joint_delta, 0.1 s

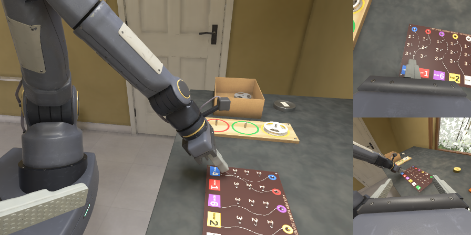R joints 27 -13 -2 129 63 65 67, 366 -191 246, 57 76 -30, 77 -63 -13, 110. L joints 118 -48 114 123 95 15 102, 494 159 39, 58 2 -82, 2 -100 0, 0. Torso joints 477. Camera 423 -282 407, -9 88 -47, 100 10 0

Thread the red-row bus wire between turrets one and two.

R500501500500500500498500 L456460481497480518570501 T501
